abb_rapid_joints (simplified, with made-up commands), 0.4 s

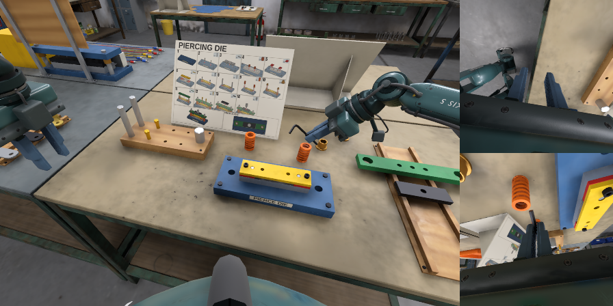R joints 88 53 -96 80 -61 56 -56, 574 -229 112, 23 57 -79, -95 31 -5, 5. L joints 102 71 -86 113 -80 104 -62, 391 331 212, -1 1 -100, 96 -27 -1, 30. Torso joints 367. Base. Head 0 43. Camera 112 0 481, 73 0 -68, 0 -100 0
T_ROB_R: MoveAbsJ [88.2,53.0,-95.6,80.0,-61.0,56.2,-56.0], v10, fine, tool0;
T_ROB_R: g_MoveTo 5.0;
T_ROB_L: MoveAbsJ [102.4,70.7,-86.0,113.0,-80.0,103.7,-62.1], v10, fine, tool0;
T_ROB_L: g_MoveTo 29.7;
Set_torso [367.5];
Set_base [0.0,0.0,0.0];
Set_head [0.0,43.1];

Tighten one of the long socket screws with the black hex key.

T_ROB_R: MoveAbsJ [80.4,47.9,-85.8,80.0,-57.9,55.8,-95.4], v200, fine, tool0;
T_ROB_R: g_MoveTo 0.3;
Set_base [0.1,0.0,0.0];
